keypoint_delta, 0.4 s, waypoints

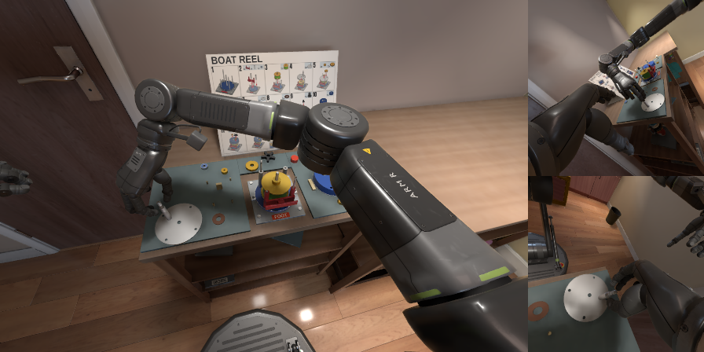R -223 378 234, 0 100 0, -59 0 -81, 22, tips 15 28 124, 23 65 125, 6 65 125, -10 40 67, -21 39 59. L -403 272 145, 40 87 31, -68 50 -53, 96, tips 15 12 123, 21 -106 124, 4 -106 125, -13 -107 122, -28 -104 102. Base. Head -13 40. Camera 458, 3 76 65, 100 -4 0

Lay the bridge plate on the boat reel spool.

R500554500502500504497500497t500499500i500500500m500500500r500500500l500500500 L500500500500500500500500500 E499500
